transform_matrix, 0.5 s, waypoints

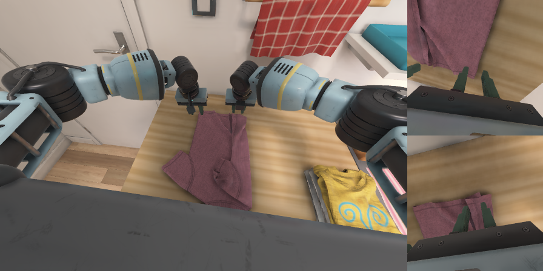R 651 -78 69, 28 -9 -96, -2 -100 8, 27. L 605 100 82, 19 -13 -97, 1 99 -13, 31. Base. Head 8 55. Camera 170 10 534, 57 8 -82, 14 -99 0
right matrix: 0.960 -0.021 0.278 0.651 0.003 -0.996 -0.086 -0.078 0.279 0.083 -0.957 0.069; gripper: 0.027
left matrix: -0.981 0.012 0.194 0.605 -0.012 0.992 -0.125 0.100 -0.194 -0.125 -0.973 0.082; gripper: 0.031
base: 0.000 0.000 0.000
head: 0.139 0.959

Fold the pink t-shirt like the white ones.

right matrix: 0.976 -0.012 0.216 0.655 -0.013 -1.000 0.003 -0.089 0.216 -0.006 -0.976 0.051
left matrix: -0.978 0.008 0.208 0.660 -0.003 0.999 -0.051 0.096 -0.208 -0.050 -0.977 0.046
